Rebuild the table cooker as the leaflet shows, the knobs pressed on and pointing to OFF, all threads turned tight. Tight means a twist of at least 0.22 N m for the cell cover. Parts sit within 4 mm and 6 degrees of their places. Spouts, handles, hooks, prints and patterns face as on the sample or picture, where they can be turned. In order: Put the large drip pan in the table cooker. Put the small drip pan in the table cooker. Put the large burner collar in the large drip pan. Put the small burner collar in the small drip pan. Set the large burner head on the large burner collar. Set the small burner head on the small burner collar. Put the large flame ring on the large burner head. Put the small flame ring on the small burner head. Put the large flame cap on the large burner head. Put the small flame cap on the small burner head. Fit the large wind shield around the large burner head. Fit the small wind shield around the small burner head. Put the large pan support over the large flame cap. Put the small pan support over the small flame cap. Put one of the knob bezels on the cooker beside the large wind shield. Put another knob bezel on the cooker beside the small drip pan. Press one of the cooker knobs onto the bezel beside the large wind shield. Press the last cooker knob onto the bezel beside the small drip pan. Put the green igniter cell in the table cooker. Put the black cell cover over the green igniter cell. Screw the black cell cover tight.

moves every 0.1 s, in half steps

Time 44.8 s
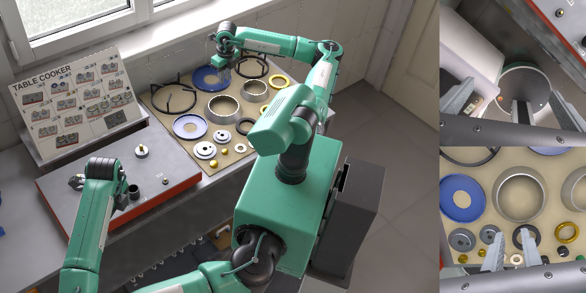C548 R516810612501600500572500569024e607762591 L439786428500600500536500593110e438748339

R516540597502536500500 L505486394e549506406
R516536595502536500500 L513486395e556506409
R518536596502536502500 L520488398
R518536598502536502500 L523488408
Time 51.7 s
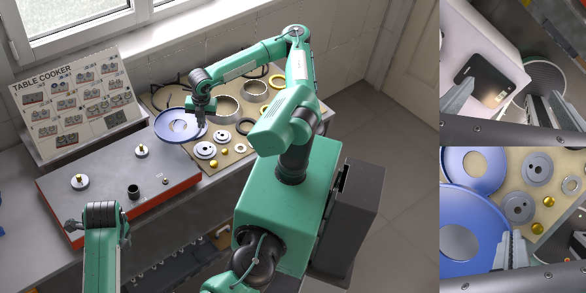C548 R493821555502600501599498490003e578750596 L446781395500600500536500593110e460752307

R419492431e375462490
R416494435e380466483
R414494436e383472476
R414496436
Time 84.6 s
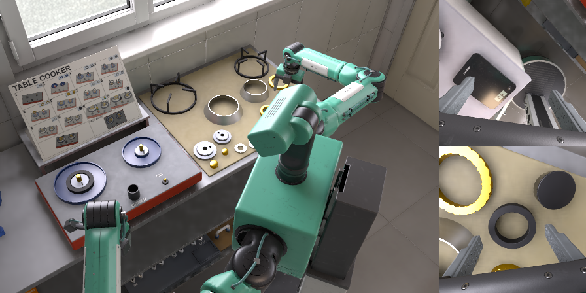C548 R586848638500600501591500458092e643773566 L446781395500600500536500593110e461751307

R497498496
hold
hold
hold
R502506502500500498500
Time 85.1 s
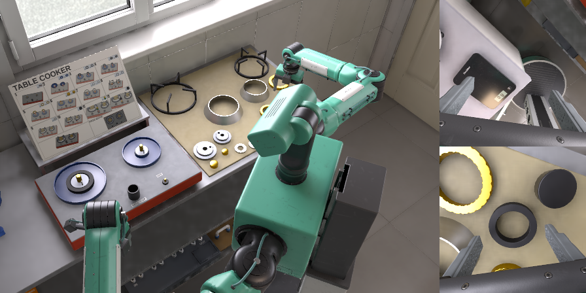C548 R585848638500600501591500458092e643773567 L446781395500600500536500593110e461751307

R505516503
R505522503502502498500
R502524500e495506505
R500520498500500500500e494512503
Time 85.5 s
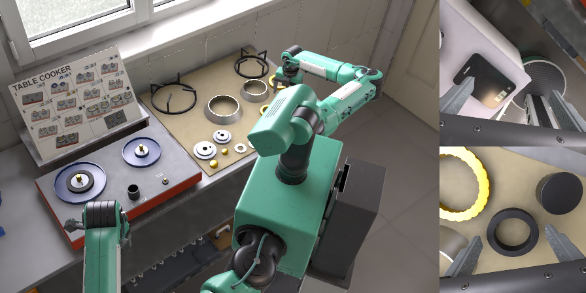C548 R586853639502600501590499457092e642773568 L446782395500600500536500593110e461751307

R500514498e496504503
R502506498
R502500498
hold
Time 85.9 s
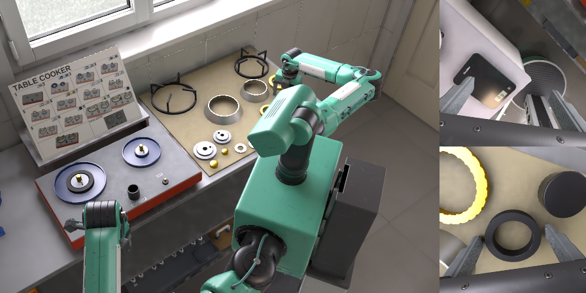C548 R586855639502600501590498457092e641774568 L446781395500600500536500593110e461751307

R502498498500500500460
R502498498500500500460
R502498498500500500460
R500498498500500502490
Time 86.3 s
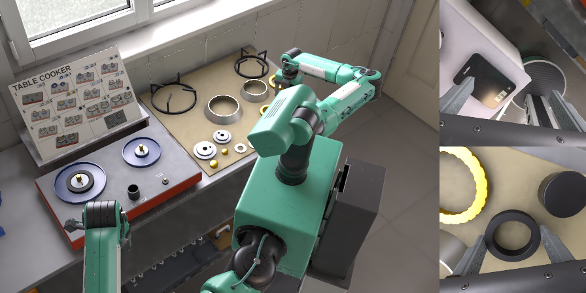C548 R586855639502600501590498457076e641774568 L446781395500600500536500593110e461751307

R502498498500500502490
R502498498502500500490
hold
R500498498500500500500
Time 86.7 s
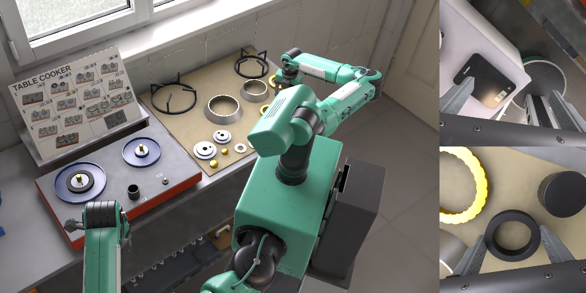C548 R586855639502600501590499457076e642774568 L446782395500600500536500593110e461751307

hold
hold
hold
R502480498
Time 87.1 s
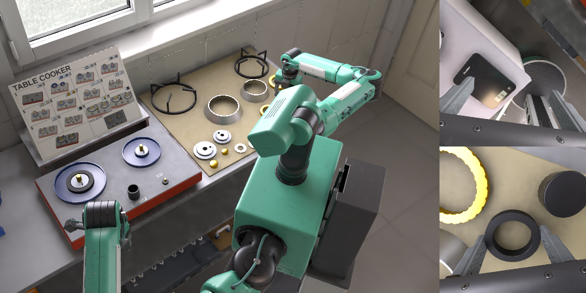C548 R586855639502600501590499457076e641774568 L446781395500600500536500593110e461751307

R499458496
R493438491e509500491
R484428484e507500493
R464438473e502494500
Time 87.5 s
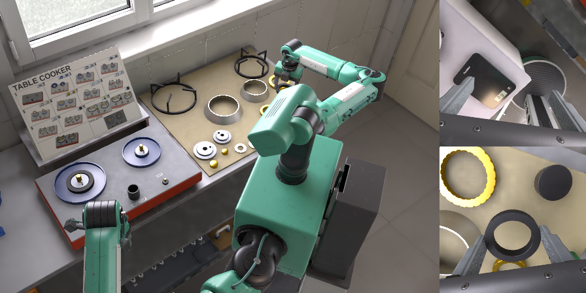C548 R583842636502600501590499457076e643773566 L446782395500600500536500593110e461751307

R443456458e495492507
R424470448e486494514
R415480442e481496519
R412484438e471496526
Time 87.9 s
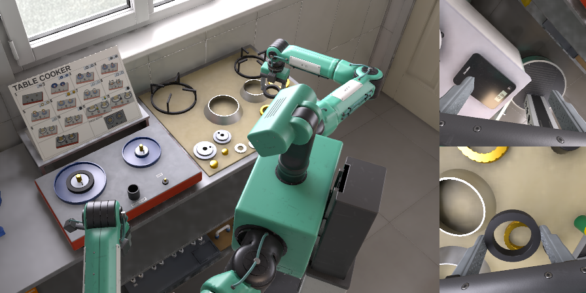C548 R566837625502600501590499457076e641772569 L446782395501600500536500593110e461751307

R412484438e470490529
R414484440e464490531
R412484438e455486537
R413484440e453486537
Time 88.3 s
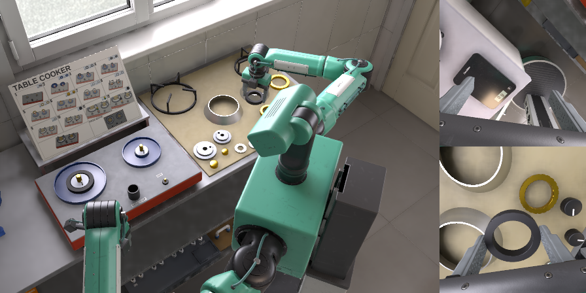C548 R546834611502600501590499457076e633769576 L446781395500600500536500593110e461751307

R414486440e447486538
R414484440e435480542
R413484440e429476543
R412484438498500500500
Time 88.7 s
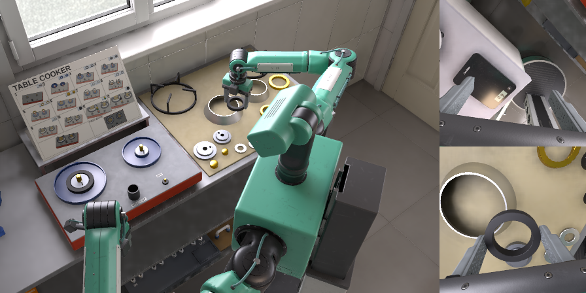C548 R526831598501600501590499457076e620765585 L446782395500600500536500593110e461751307

R412484438
R413484440
R415484442
R414484440
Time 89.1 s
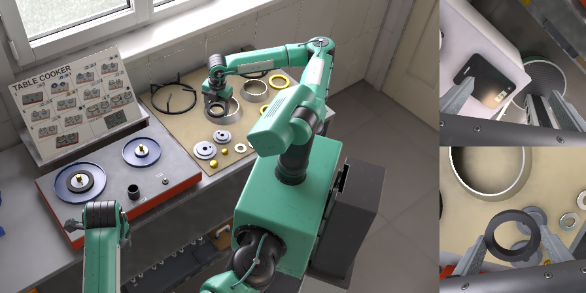C548 R507829585501600500590499457076e601760593 L446782395500600500536500593110e461751307

R413484440e398470521
R413484440e393468515
R413484440e394468509
R413484440e389474502
